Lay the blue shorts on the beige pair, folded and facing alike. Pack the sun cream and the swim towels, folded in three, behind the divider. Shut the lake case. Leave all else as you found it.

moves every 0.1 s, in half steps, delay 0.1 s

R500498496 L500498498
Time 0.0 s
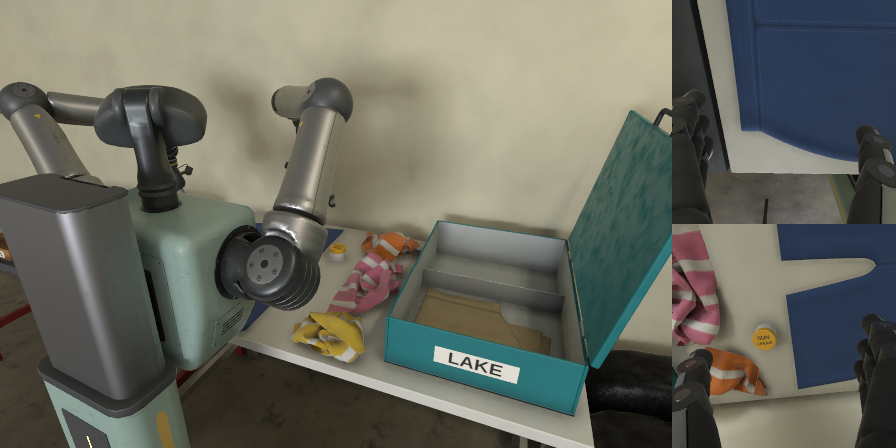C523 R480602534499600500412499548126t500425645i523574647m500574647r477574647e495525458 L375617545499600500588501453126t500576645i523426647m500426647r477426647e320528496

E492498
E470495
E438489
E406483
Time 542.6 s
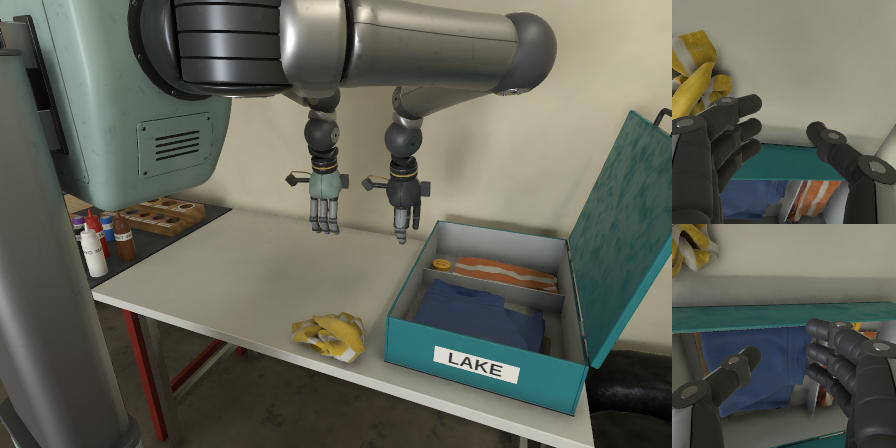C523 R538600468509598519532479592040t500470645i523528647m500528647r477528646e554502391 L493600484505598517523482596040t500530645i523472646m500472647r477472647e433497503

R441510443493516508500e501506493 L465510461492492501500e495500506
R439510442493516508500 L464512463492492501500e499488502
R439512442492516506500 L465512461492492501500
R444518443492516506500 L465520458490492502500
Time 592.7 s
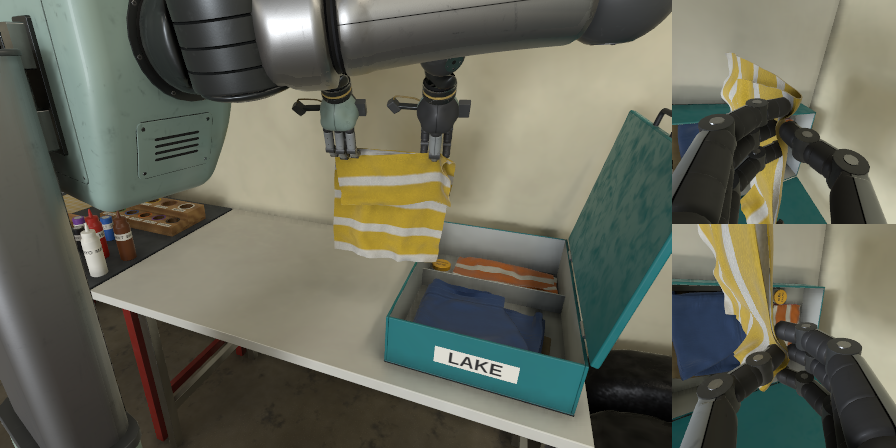C523 R551551462514585551523447582000t500492644i523501646m500509648r477498644e560486355 L504551475515585551523447581000t500505643i523496644m500489647r477495645e444447468

hold
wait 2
B503499499
B509497497
B518493494
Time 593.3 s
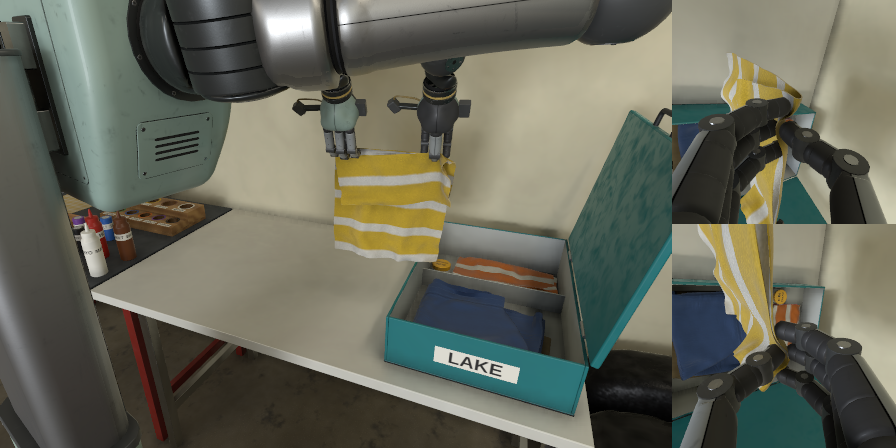C523 R551551462514585551523447582000t500492644i523501646m500509648r477498644e560486355 L505551475515585551523447581000t500505643i523496644m500489647r477495645e444447468

B525490492
B532488490
B538486488
B544484486
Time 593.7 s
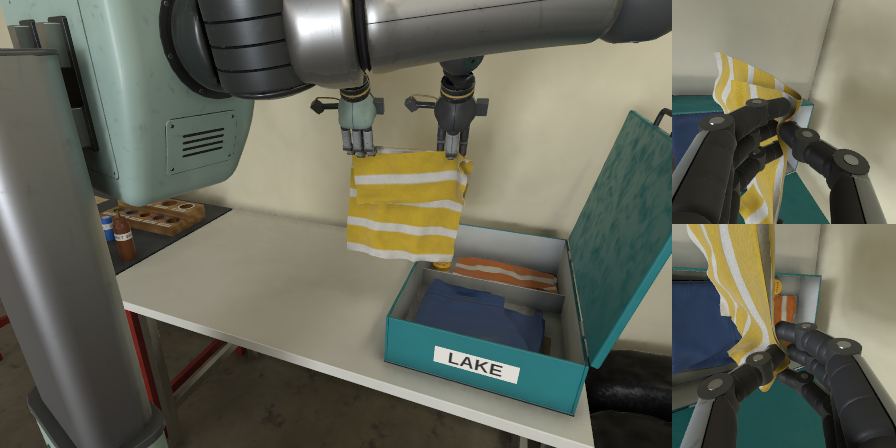C523 R562551464515585551525447581000t500492644i523501646m500509648r477498644e569486357 L516551478516585551525447581000t500505643i523496644m500489647r477495645e456447473

B547482484
B548481484
B550481484
B551481483
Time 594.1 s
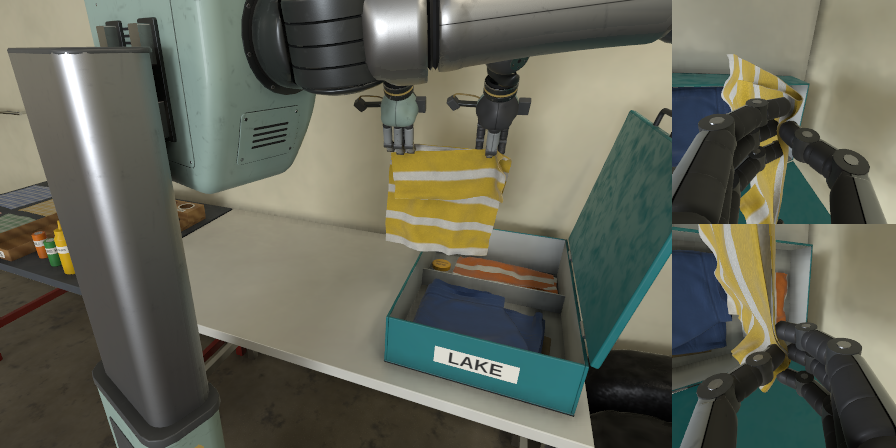C523 R585551468518585550529447580000t500492644i523501646m500509648r477498644e586486361 L540551485518585550529447580000t500505643i523496644m500489647r477495645e479447482

B550481483
B547482485
B544484486
Lm500510497 B541485486
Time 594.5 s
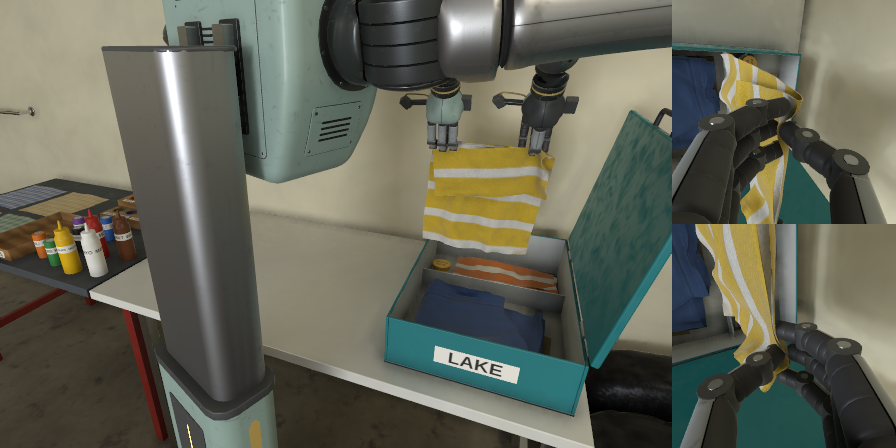C523 R610551471520585549533447578000t500492644i523501646m500509648r477498644e605486364 L566551490520585549533447578000t500505643i523496644m500489647r477495645e504447491

B534487488
B527490491
B520492494
B513495496
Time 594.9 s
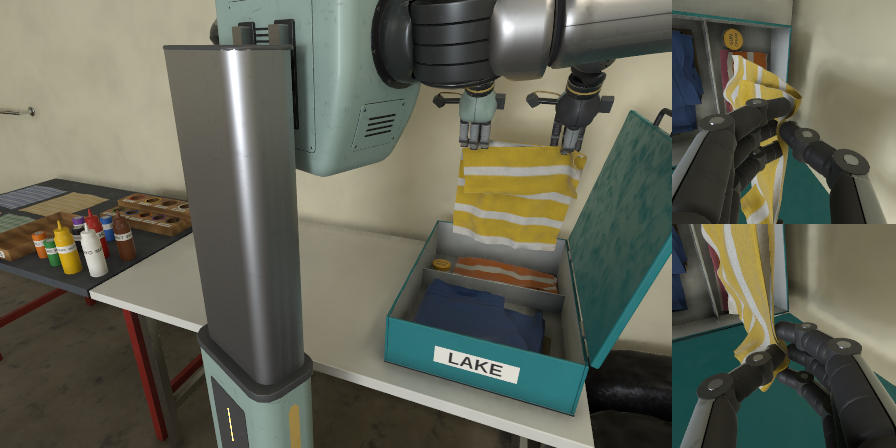C523 R627551473522585548535447577000t500492644i523501646m500509648r477498644e619486365 L584551493522585548536447577000t500505643i523496644m500489647r477495645e522447496

hold
hold
hold
hold
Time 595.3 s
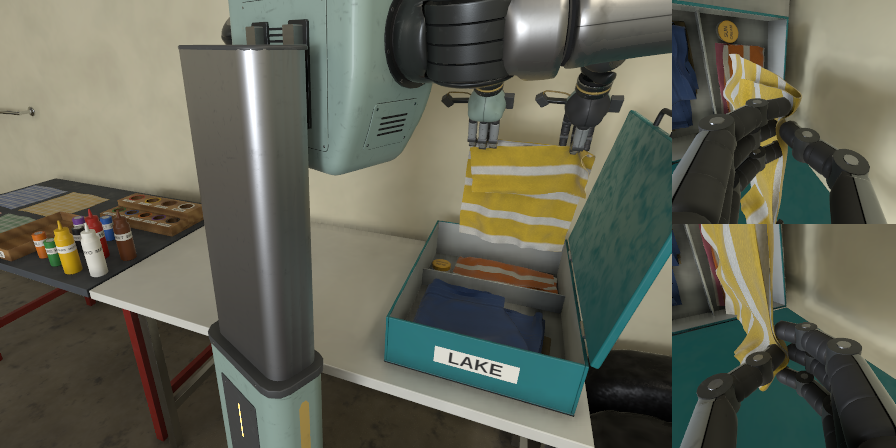C523 R631551473522585548536447577000t500492644i523501646m500509648r477498644e621486366 L587551493523585548536447577000t500505643i523496644m500489647r477495645e526446497

hold
hold
R500500500 L499500502
hold
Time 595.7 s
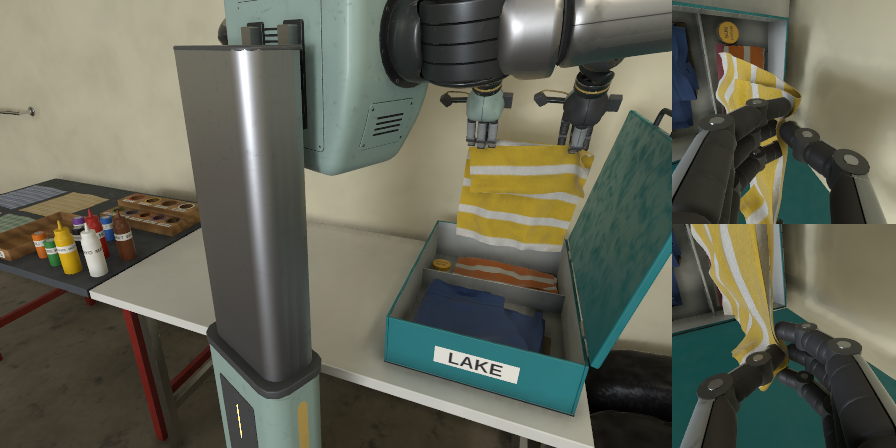C523 R630551473522585548536447577000t500492644i523501646m500509648r477498644e621486366 L587551493523585548536447577000t500505643i523496644m500489647r477495645e526447497

hold
hold
hold
hold
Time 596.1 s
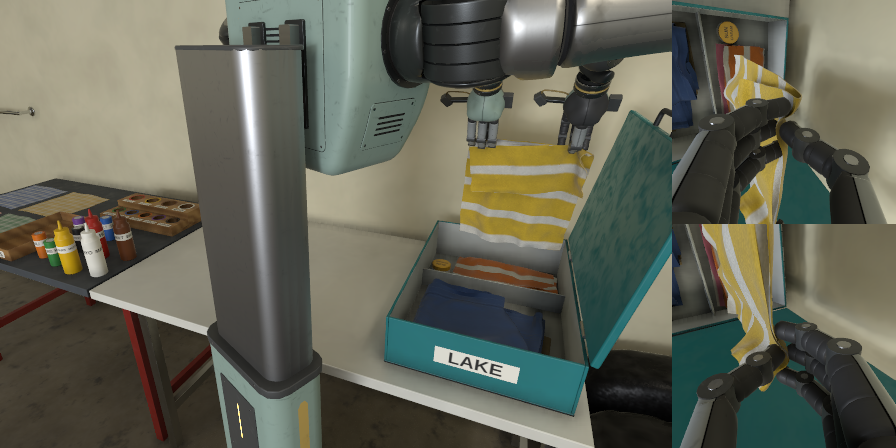C523 R630551473522585548536447577000t500492644i523501646m500509648r477498644e621486366 L587551493523585548536447577000t500505643i523496644m500489647r477495645e526447497

R503512502497500501500 L501512503494500501500
R507526504493502500500 L503526507490502505500
R509538508489504498500 L503538511483504508500
R510546511487504499500 L503544514480504509500
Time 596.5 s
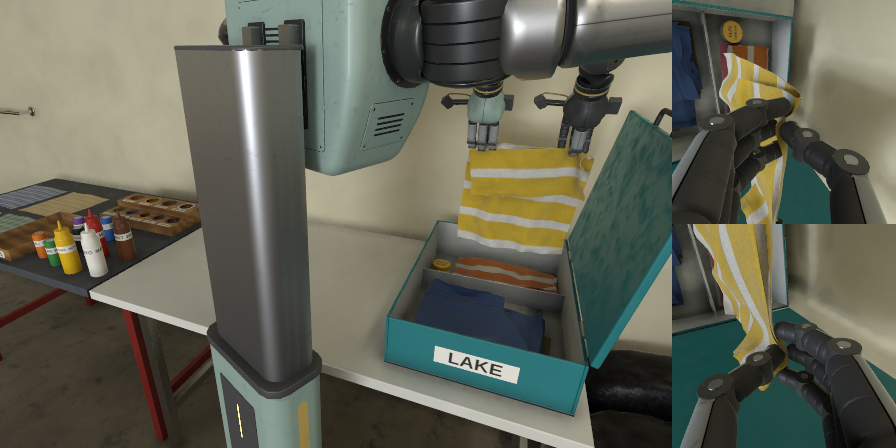C523 R631553473522586546536449578000t500492644i523501646m500509648r477498644e622487368 L587553493521587545537450578000t500505643i523496644m500489647r477495645e526448499

R509550508486504500500 L503548514479502511500
R510552506486504500500 L502550513479502511500
R508552505486504500500 L501552510480502509500
R505552503486504500500e503512544 L499552509483502508500
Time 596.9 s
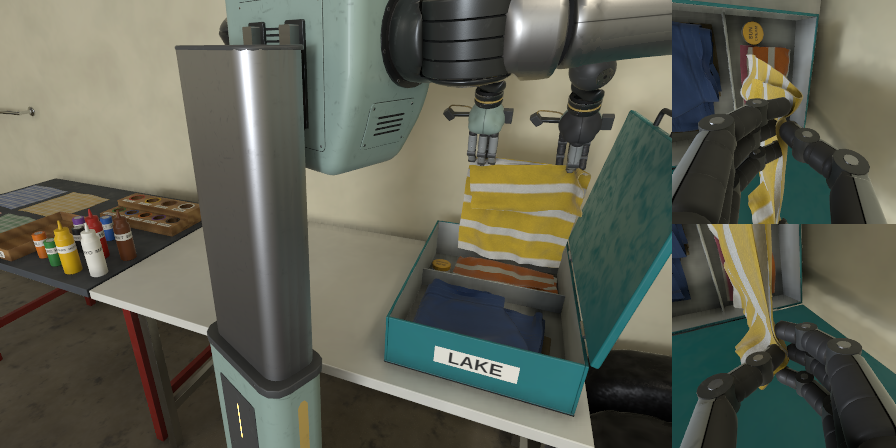C523 R633564475523590537539457582000t500492644i523501646m500509648r477498644e623489377 L589564496515594531542465584000t500505643i523496644m500489648r477495645e527456508

R502550504487504502500e501506543 L496550510484502507500m500510496
R502544504487502502500e500508545 L496546510486502508500
R502536504489502503500e500516538 L495538508489502507500
R501530503492502502500e500518531 L496530507491502504500
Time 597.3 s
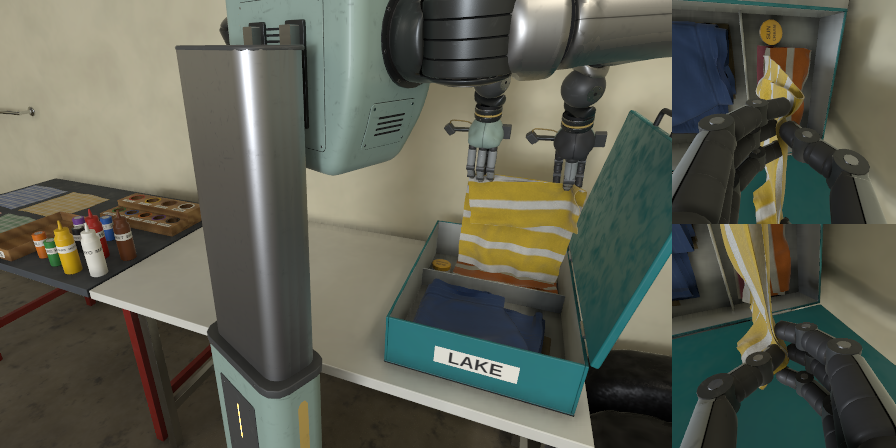C523 R634575476522594527541466584000t500492644i523501646m500509648r477498644e624491386 L590575497510598520545478586000t500505643i523496644m500489648r477495645e528464513

R500516500e499508516 L495516504
L493506503497500501500
hold
hold
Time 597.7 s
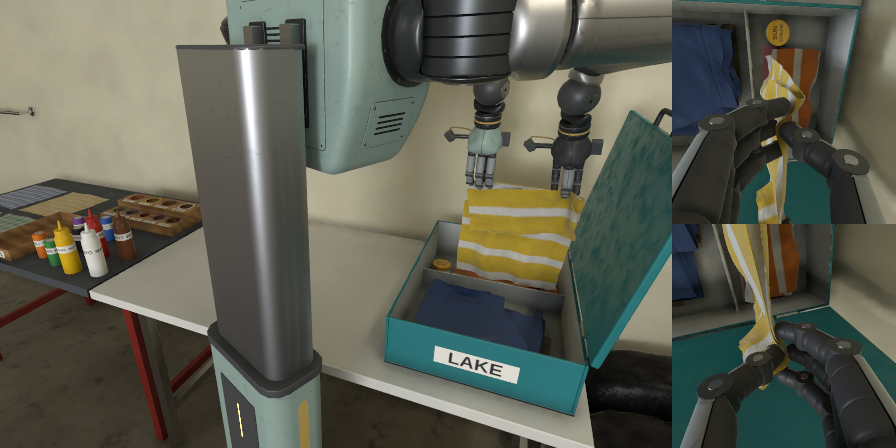C523 R634579477521595524542469585000t500492644i523501646m500509648r477498644e624492389 L590579498508598515546483587000t500505643i523496644m500489648r477495645e528467515

R501500498498500499500
hold
hold
R499500497
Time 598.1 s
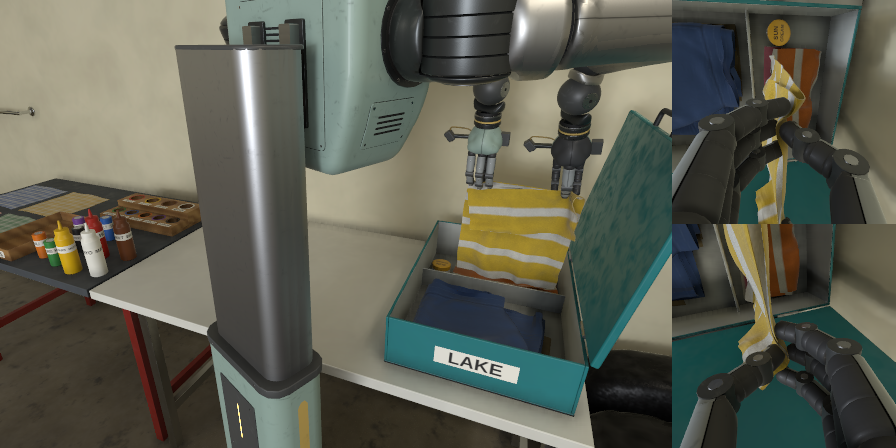C523 R634579477521595523542469585000t500492644i523501646m500509648r477498644e624492390 L590579497508598515546483587000t500505643i523496644m500489648r477495645e528467515

hold
hold
hold
hold
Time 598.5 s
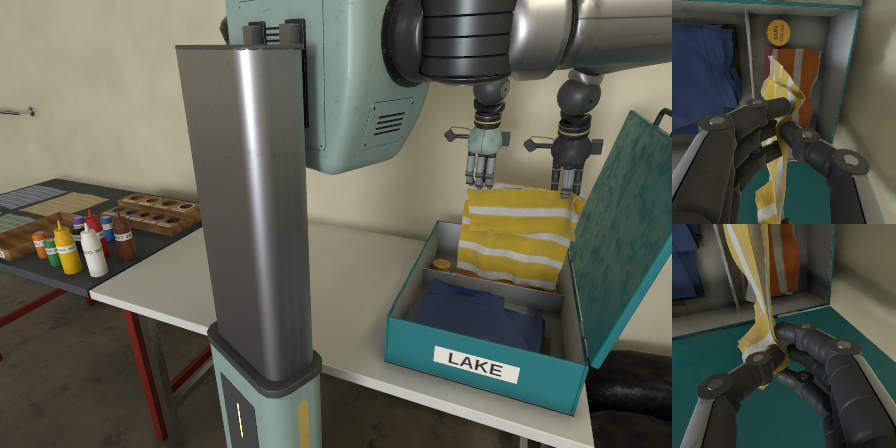C523 R634579477521595523542469585000t500492644i523501646m500509648r477498644e624492390 L590579497508598515546483587000t500505643i523496644m500489648r477495645e528467515

hold
hold
hold
hold
R502506504 L493508503
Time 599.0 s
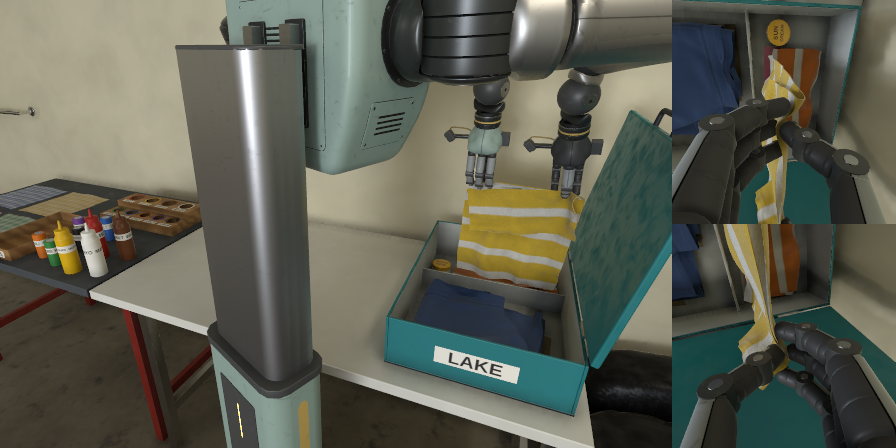C523 R634579477521595523542469585000t500492644i523501646m500509648r477498644e624492390 L590579498508599515546483587000t500505643i523496644m500489648r477495645e528467515

R504514509 L494516506500498500500
R505522515498498499500 L496522510
R507526519498496499500 L497526512500498500500
R509526520500496500500 L498526515500496500500
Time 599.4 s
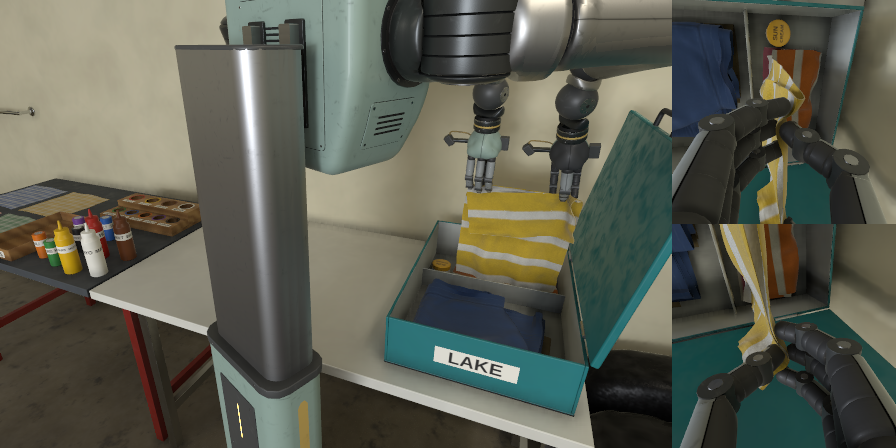C523 R635582480521595523541470586000t500492644i523501646m500509648r477498644e624494392 L590582499508598515545483588000t500505643i523496644m500489648r477495645e529469515

R508522521 L499524516
R510518522501498498500 L502520523501498498500e506516499
R512514526 L505516529
R514514527502500497500 L507512530503500499500
